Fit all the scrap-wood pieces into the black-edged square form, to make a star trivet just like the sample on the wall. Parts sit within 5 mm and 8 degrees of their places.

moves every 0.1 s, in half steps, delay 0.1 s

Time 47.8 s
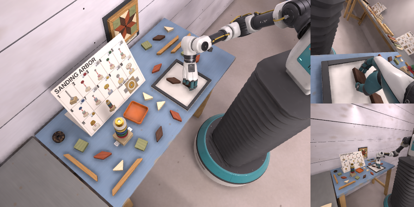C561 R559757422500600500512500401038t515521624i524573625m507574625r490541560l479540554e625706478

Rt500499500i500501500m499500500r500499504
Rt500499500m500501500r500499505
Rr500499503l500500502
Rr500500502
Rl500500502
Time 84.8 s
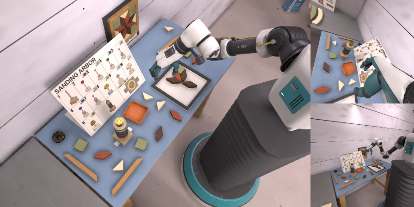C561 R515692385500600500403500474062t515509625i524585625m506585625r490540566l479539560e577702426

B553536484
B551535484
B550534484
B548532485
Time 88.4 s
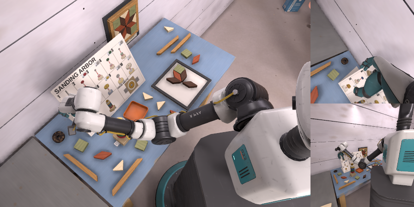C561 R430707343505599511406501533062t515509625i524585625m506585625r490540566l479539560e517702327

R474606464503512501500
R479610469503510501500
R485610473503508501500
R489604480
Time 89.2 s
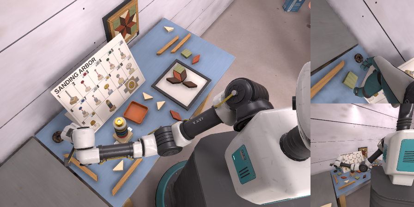C561 R423747334506599513409500542062t515509625i524585625m506585625r490540566l479539560e522706321

R502522499
R502510499
hold
hold
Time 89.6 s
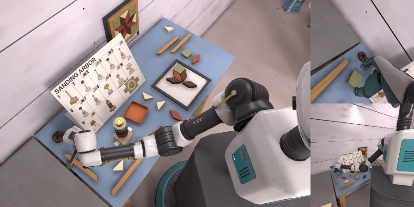C561 R423752334506599513409500542062t515509625i524585625m506585625r490540566l479539560e522706321

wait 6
R504496501
hold
hold
hold
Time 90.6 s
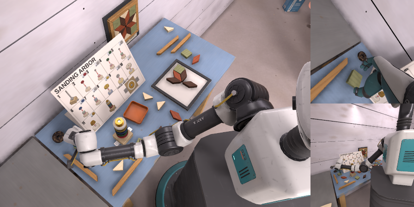C561 R423752335506599513409500542062t515509625i524585625m506585625r490540566l479539560e523706322

R504506499
R504518499t500504500i500496500m500496500
R504528499500502500500t500505500i499497500m500498500r500500499l500500499
R504528499i500495500m500496500r499500500l500499500
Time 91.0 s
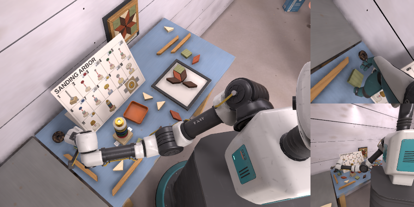C561 R423755335506599513409500542056t515511625i524583625m506583625r490540566l479539559e523706322

R501520497t500504500i500495500m500495500l500500501
R501512497t500504500i500495500m500495500l500500501
Rt500501500i500499500m500499500
Rt500506499i500497500m500498499r501500498l500500498
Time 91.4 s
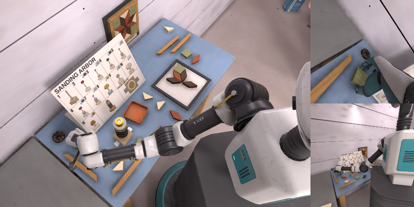C561 R423759334506599513410500543048t515515625i524578625m506578625r489540566l479539560e523706322

Rr501500497l501500497
Rm500497500
Ri500496500m500497500r500500497l501500497
Rr500500497
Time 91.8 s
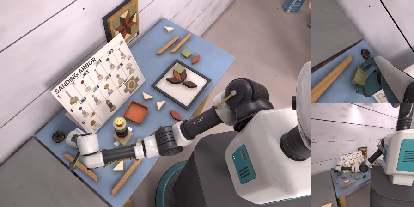C561 R423759334506599512410500543046t515516624i524577625m506578625r490540563l479539557e523706322

Rt501505500l500500498
Rr500501498l500501498
hold
hold
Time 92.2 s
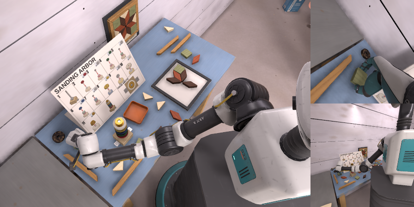C561 R423759334506599513410500543046t515516624i524577626m506577625r491541560l479540554e523706322

R504488499r499501499
R504478499
R502466499
R502456499
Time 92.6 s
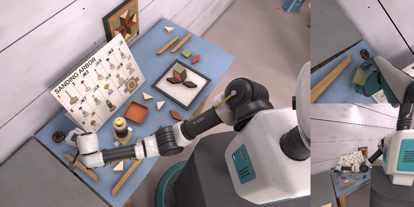C561 R423756334506599512410500543046t515516624i524577626m506577625r490542559l479540554e523707322

R502442499
R504432499
R506416500
R509402503500498500500
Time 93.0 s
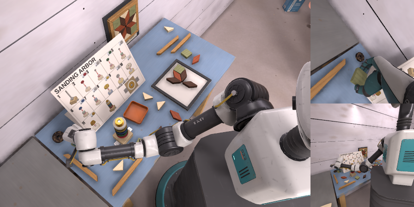C561 R424743335506599512410500543046t515516624i524577626m506577625r490542559l479540554e523706321

R514390506
R520384510500498500500
R528384514500498500500
R536388520502496499500
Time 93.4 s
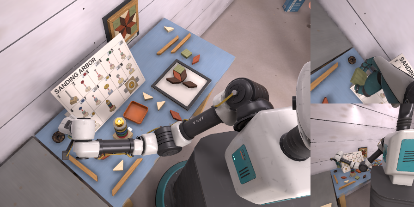C561 R427721337505599512409499541046t515516624i524577626m506577625r490542559l479540554e521704321

R552410530502494499500
R564436536499492498500
R570466541499492498500
R567484539499492498500
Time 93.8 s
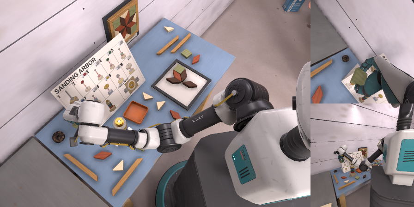C561 R439708344504599513407499537046t515516624i524577626m506577625r490542559l479540554e523707327

R554498531
R540498521502496499500
R522498510
hold
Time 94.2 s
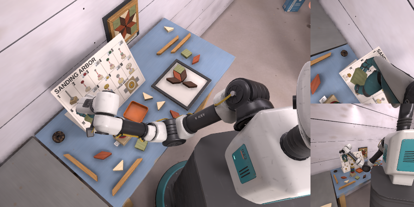C561 R447708349504599513406499534046t515516624i524577626m506577625r490542559l479540554e528711332

R504496499
hold
hold
B499499496
B496495485
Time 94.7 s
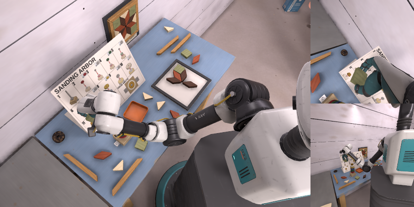C561 R447708349504599513406500534046t515516624i524577626m506577625r490542559l479540554e528711333

B491489469
R505496503498500501500 B486484454
B482481442
B479479435
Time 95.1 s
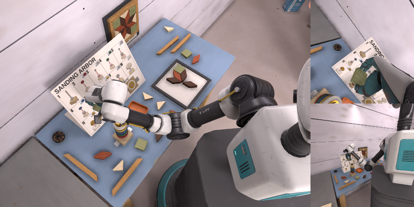C561 R457708369506599513410500544046t515516624i524577626m506577625r490542559l479540554e538711347

B478478431
B479479433
R498496492 B481480437
B484483447
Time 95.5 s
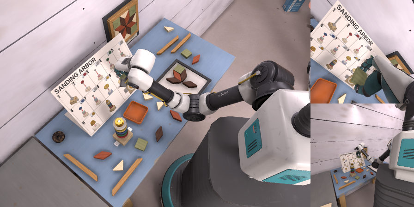C561 R485708404508599511421500561046t515516624i524577626m506577625r490542559l479540554e558711365

B489487462
B494492478
hold
hold
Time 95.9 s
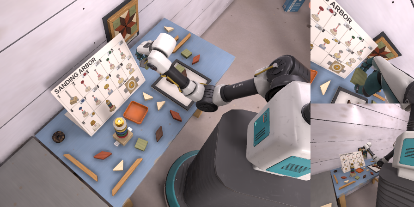C561 R500707419509599510427500569046t515516624i524577626m506577625r490542559l479540554e567711371

hold
hold
hold
hold
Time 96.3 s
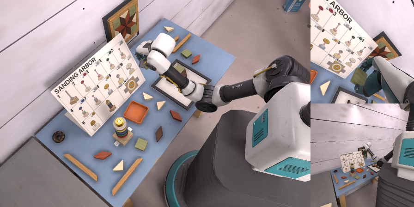C561 R499708418509599510427500568046t515516624i524577626m506577625r490542559l479540554e567711372

hold
hold
hold
hold
